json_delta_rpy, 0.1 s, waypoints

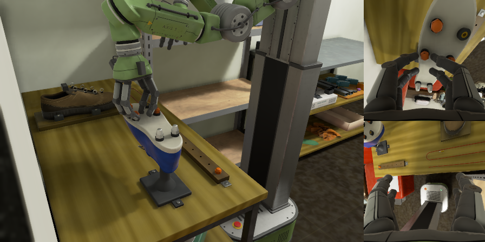R 345 -164 268, 37 32 -87, 0 -94 -34, 126, tips 18 -74 147, 18 74 147, -18 74 147, -18 -74 147. L 637 221 196, -5 17 -98, -96 -27 0, 23, tips 18 19 147, 18 -20 147, -18 -19 146, -18 19 147. Base. Camera 872 878 538, -43 -77 -47, -88 47 2

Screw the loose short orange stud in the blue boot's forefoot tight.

{"right": {"position": {"x": 0.2, "y": 0.7, "z": 0.0}}, "left": {"position": {"x": -1.9, "y": -0.5, "z": -1.1}, "rotation": {"roll": -0.1, "pitch": -0.2, "yaw": 6.6}, "thumb": {"thumb_x": 0.0, "thumb_y": -0.4, "thumb_z": 0.0}, "index": {"index_x": 0.0, "index_y": 0.7, "index_z": -0.1}, "middle": {"middle_x": 0.0, "middle_y": 0.0, "middle_z": -0.2}, "ring": {"ring_x": 0.0, "ring_y": -0.3, "ring_z": -0.3}}, "base": {"forward": 0.2, "left": 0.0, "turn_left": -0.1}}
